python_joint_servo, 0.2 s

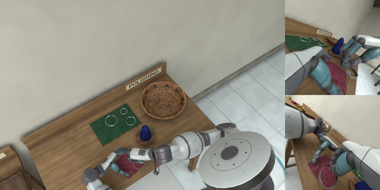R joints 52 27 -66 126 6 -73 46, 536 119 68, 22 14 -96, 82 51 26, 0, tips 21 50 152, 29 66 154, 5 63 154. L joints 31 22 -3 91 91 -90 -14, 568 147 21, -53 -66 -53, -74 67 -10, 119, tips 23 10 151, 30 -130 154, 6 -130 154. Torso joints 504. Base. Camera -5 421 1619, 46 -34 -82, -63 -78 -4
right.servo_j([0.905, 0.474, -1.146, 2.200, 0.100, -1.265, 0.809])
right.gripper.move(0.000)
right.move_thumb(0.021, 0.050, 0.152)
right.move_index(0.029, 0.066, 0.154)
right.move_middle(0.005, 0.063, 0.154)
left.servo_j([0.532, 0.384, -0.055, 1.583, 1.582, -1.564, -0.250])
left.gripper.move(0.119)
left.move_thumb(0.023, 0.010, 0.151)
left.move_index(0.030, -0.130, 0.154)
left.move_middle(0.006, -0.130, 0.154)
torso.move(0.504)
base.move(0.000, 0.000, 0.000)

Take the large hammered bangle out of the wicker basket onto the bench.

right.servo_j([0.920, 0.462, -1.141, 2.178, 0.145, -1.283, 0.799])
right.move_thumb(0.023, 0.082, 0.137)
right.move_index(0.029, 0.043, 0.143)
right.move_middle(0.007, 0.051, 0.148)
left.servo_j([0.530, 0.380, -0.054, 1.577, 1.582, -1.560, -0.262])
left.gripper.move(0.116)
left.move_thumb(0.017, 0.008, 0.151)
left.move_middle(0.005, -0.129, 0.155)
